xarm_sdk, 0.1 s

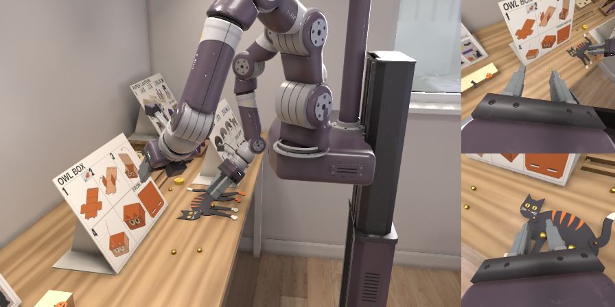R 356 -156 867, 60 40 -69, 56 -83 1, 33. L 370 327 1134, 54 -51 -67, -69 -72 0, 50. Base. Camera 52 1136 1478, 17 -93 -33, -98 -18 0
right.set_servo_cartesian([355.7, -156.3, 866.8, 179.5, -46.3, 34.7])
right.set_gripper_position(297)
left.set_servo_cartesian([370.4, 327.1, 1133.5, 179.6, -47.9, -43.3])
left.set_gripper_position(450)
base.move(0.0, 0.0, 0.0)

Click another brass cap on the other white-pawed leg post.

right.set_servo_cartesian([350.1, -104.7, 869.0, 179.4, -46.7, 44.7])
left.set_servo_cartesian([370.8, 327.0, 1133.4, 179.6, -47.9, -43.3])
base.move(-0.2, 0.2, 0.0)
